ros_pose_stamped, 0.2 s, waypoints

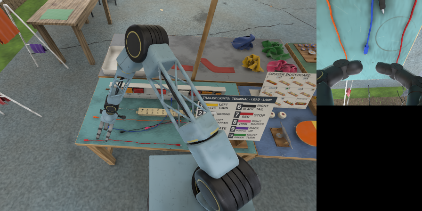R 509 547 938, 1 35 -94, -99 16 5, 23, tips 0 -24 158, 30 124 157, 0 22 160, -30 123 158. Base. Head -2 57. Camera 10 201 1909, 55 -1 -83, -3 -100 0
pose: {position: {x: 0.5090, y: 0.5474, z: 0.9379}, orientation: {x: -0.636, y: 0.751, z: 0.132, w: 0.119}}
gripper: {position: 0.0232}
thumb: {thumb_x: 0.0000, thumb_y: -0.0244, thumb_z: 0.1581}
index: {index_x: 0.0303, index_y: 0.1244, index_z: 0.1571}
middle: {middle_x: 0.0000, middle_y: 0.0221, middle_z: 0.1599}
ring: {ring_x: -0.0303, ring_y: 0.1231, ring_z: 0.1585}
base: {forward: 0.0000, left: 0.0000, turn_left: 0.000}
head: {pan: -0.028, tilt: 0.988}

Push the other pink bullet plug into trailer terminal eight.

pose: {position: {x: 0.5090, y: 0.5474, z: 0.8979}, orientation: {x: -0.640, y: 0.748, z: 0.132, w: 0.117}}
gripper: {position: 0.0230}
thumb: {thumb_x: 0.0000, thumb_y: -0.0242, thumb_z: 0.1581}
index: {index_x: 0.0303, index_y: 0.1239, index_z: 0.1578}
middle: {middle_x: 0.0000, middle_y: 0.0223, middle_z: 0.1599}
ring: {ring_x: -0.0303, ring_y: 0.1254, ring_z: 0.1560}
head: {pan: -0.029, tilt: 0.987}
